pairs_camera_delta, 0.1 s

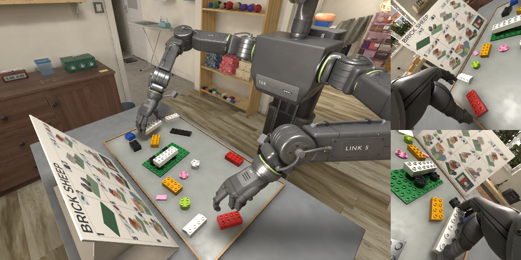R -188 -18 834, -1 81 59, -56 48 -67, 81, tips 13 -17 99, 18 89 104, 3 88 105, -10 84 102, -24 84 88. L 97 178 488, -1 81 59, 96 -15 22, 76, tips 13 5 105, 20 -84 105, 6 -84 105, -8 -34 55, -18 -32 50. Base. Camera 535, 1 -81 -59

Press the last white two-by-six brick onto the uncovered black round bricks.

R: position x=+22 y=+28 z=-55 rotation rx=-0.1 ry=+1.4 rz=+0.9 grip=-3 thumb thumb_x=+0 thumb_y=+10 thumb_z=+3 index index_x=+0 index_y=-6 index_z=+2 middle middle_x=+0 middle_y=-5 middle_z=+0 ring ring_x=+0 ring_y=-1 ring_z=+0 little little_x=+0 little_y=+0 little_z=+0 | L: position x=+0 y=+0 z=+0 grip=-1 thumb thumb_x=+0 thumb_y=-1 thumb_z=+0 index index_x=+0 index_y=+0 index_z=+0 middle middle_x=+0 middle_y=+1 middle_z=+0 ring ring_x=+0 ring_y=+0 ring_z=+0 little little_x=+0 little_y=+0 little_z=+0 | base forward=+0 left=+0 turn_left=+0.0
